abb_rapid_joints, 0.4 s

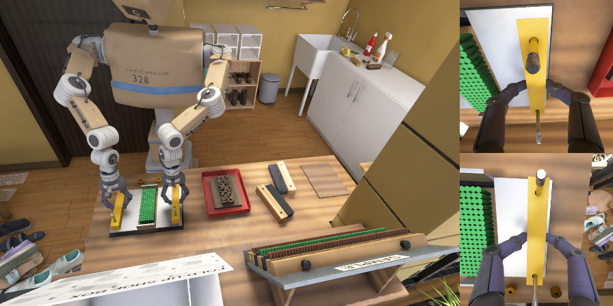R joints 87 -4 -129 52 -49 10 -121, 517 -123 854, 20 2 -98, 10 -99 0, 24, tips 0 -21 145, 0 20 146. L joints 80 -3 -109 54 -64 -11 64, 493 99 854, 24 3 -97, -10 99 1, 24, tips 0 20 146, 0 -20 146. Torso joints 571. Base. Camera 1092 220 1689, -73 10 -68, 6 99 8
T_ROB_R: MoveAbsJ [87.0,-3.6,-129.2,52.0,-49.1,10.0,-121.2], vmax, fine, tool0;
T_ROB_R: g_MoveTo 24.1;
T_ROB_R: Set_thumb [0.0,-20.7,145.4];
T_ROB_R: Set_index [0.0,20.0,146.2];
T_ROB_L: MoveAbsJ [80.1,-2.8,-108.6,54.0,-63.7,-10.9,64.2], vmax, fine, tool0;
T_ROB_L: g_MoveTo 24.0;
T_ROB_L: Set_thumb [0.0,20.4,145.7];
T_ROB_L: Set_index [0.0,-20.2,146.2];
Set_torso [571.1];
Set_base [0.0,0.0,0.0];

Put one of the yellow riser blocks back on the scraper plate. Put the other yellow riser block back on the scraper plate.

T_ROB_R: MoveAbsJ [86.8,-3.6,-129.2,51.9,-49.0,10.0,-121.2], vmax, fine, tool0;
T_ROB_R: g_MoveTo 29.3;
T_ROB_R: Set_thumb [0.0,-24.3,145.4];
T_ROB_R: Set_index [0.0,23.3,146.4];
T_ROB_L: MoveAbsJ [80.1,-2.8,-108.6,53.9,-63.7,-10.8,64.2], vmax, fine, tool0;
T_ROB_L: g_MoveTo 29.3;
T_ROB_L: Set_thumb [0.0,23.9,146.0];
T_ROB_L: Set_index [0.0,-23.7,146.6];
Set_base [0.0,-0.2,0.0];
